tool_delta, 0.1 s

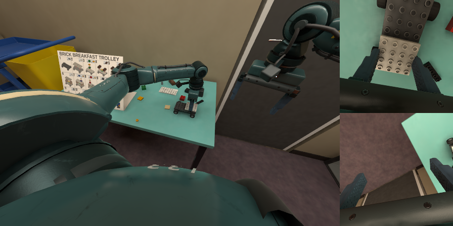R 273 250 280, 0 100 0, -82 0 58, 110. L 125 442 475, 0 100 0, 30 0 96, 57. Base. Head 35 47. Camera 499, 0 73 68, 100 0 0

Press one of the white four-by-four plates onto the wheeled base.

R500500500 L500500500500500500490
